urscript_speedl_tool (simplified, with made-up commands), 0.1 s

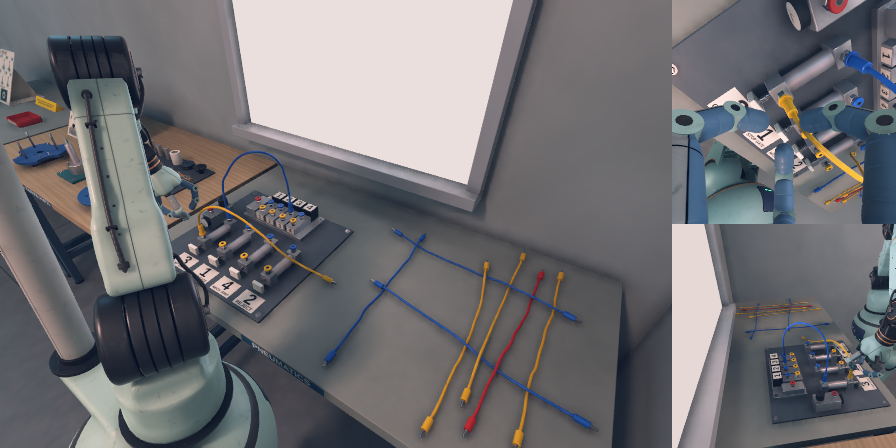R -417 571 803, 34 94 3, 94 -33 -6, 30, tips 0 -23 133, 20 12 132, -20 12 133. Base. Camera 693, 0 60 80, 100 1 0

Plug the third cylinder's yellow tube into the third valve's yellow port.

speedl(in_tool([0.012, -0.004, -0.116, 0.07, 0.20, -0.67]), a=5)
rq_move(200)
set_thumb([0.000, 0.000, 0.000])
set_index([0.000, 0.000, 0.000])
set_middle([0.000, 0.000, 0.000])
set_base([0.000, 0.000, 0.00])
